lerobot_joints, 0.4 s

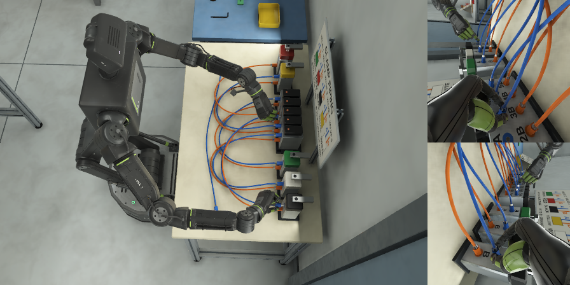R joints 53 48 -44 57 110 -55 -124, 651 -362 105, 72 1 -70, 0 100 0, 2, tips 14 34 124, 16 58 126, 7 45 63, -10 43 56, -22 42 51. L joints 46 15 -40 76 51 -50 -75, 654 33 104, 73 1 -68, 0 100 1, 4, tips 15 -30 125, 18 -53 125, 6 -45 63, -11 -43 56, -22 -42 51. Torso joints 453. Base. Camera 441 -787 1607, -3 42 -91, 100 4 -1
{"right_j1.pos": 52.5, "right_j2.pos": 47.7, "right_j3.pos": -44.4, "right_j4.pos": 56.7, "right_j5.pos": 109.6, "right_j6.pos": -55.1, "right_j7.pos": -123.5, "right_grip.pos": 2, "right_thumb_x.pos": 14.2, "right_thumb_y.pos": 34.4, "right_thumb_z.pos": 124.2, "right_index_x.pos": 15.8, "right_index_y.pos": 58.1, "right_index_z.pos": 125.7, "right_middle_x.pos": 6.7, "right_middle_y.pos": 44.9, "right_middle_z.pos": 62.6, "right_ring_x.pos": -10.4, "right_ring_y.pos": 43.0, "right_ring_z.pos": 55.9, "right_little_x.pos": -22.1, "right_little_y.pos": 42.3, "right_little_z.pos": 51.1, "left_j1.pos": 46.4, "left_j2.pos": 14.9, "left_j3.pos": -40.1, "left_j4.pos": 76.0, "left_j5.pos": 51.1, "left_j6.pos": -49.8, "left_j7.pos": -75.4, "left_grip.pos": 4, "left_thumb_x.pos": 14.6, "left_thumb_y.pos": -29.9, "left_thumb_z.pos": 124.8, "left_index_x.pos": 18.4, "left_index_y.pos": -52.8, "left_index_z.pos": 125.4, "left_middle_x.pos": 6.4, "left_middle_y.pos": -45.2, "left_middle_z.pos": 62.8, "left_ring_x.pos": -10.6, "left_ring_y.pos": -42.9, "left_ring_z.pos": 55.6, "left_little_x.pos": -22.0, "left_little_y.pos": -42.2, "left_little_z.pos": 50.7, "t1.pos": 452.9, "forward.pos": 0.0, "left.pos": 0.0, "turn_left.pos": 0.0}

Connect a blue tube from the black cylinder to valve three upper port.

{"right_j1.pos": 53.0, "right_j2.pos": 47.1, "right_j3.pos": -44.4, "right_j4.pos": 55.7, "right_j5.pos": 109.5, "right_j6.pos": -55.4, "right_j7.pos": -124.0, "right_grip.pos": 1, "right_thumb_x.pos": 16.2, "right_thumb_y.pos": 49.4, "right_thumb_z.pos": 119.2, "right_index_x.pos": 18.8, "right_index_y.pos": 42.1, "right_index_z.pos": 119.7, "right_middle_x.pos": 6.7, "right_middle_y.pos": 45.0, "right_middle_z.pos": 62.6, "right_ring_x.pos": -10.6, "right_ring_y.pos": 43.2, "right_ring_z.pos": 55.7, "right_little_x.pos": -21.7, "right_little_y.pos": 42.3, "right_little_z.pos": 51.1, "left_j1.pos": 46.8, "left_j2.pos": 14.6, "left_j3.pos": -40.2, "left_j4.pos": 75.0, "left_j5.pos": 51.6, "left_j6.pos": -49.6, "left_j7.pos": -76.0, "left_grip.pos": 0, "left_thumb_x.pos": 17.4, "left_thumb_y.pos": -52.9, "left_thumb_z.pos": 117.8, "left_index_x.pos": 21.4, "left_index_y.pos": -29.9, "left_index_z.pos": 114.5, "left_middle_x.pos": 6.4, "left_middle_y.pos": -44.4, "left_middle_z.pos": 63.3, "left_ring_x.pos": -10.8, "left_ring_y.pos": -43.0, "left_ring_z.pos": 55.2, "left_little_x.pos": -21.5, "left_little_y.pos": -42.2, "left_little_z.pos": 50.8, "t1.pos": 452.9, "forward.pos": 0.0, "left.pos": 0.0, "turn_left.pos": 0.0}
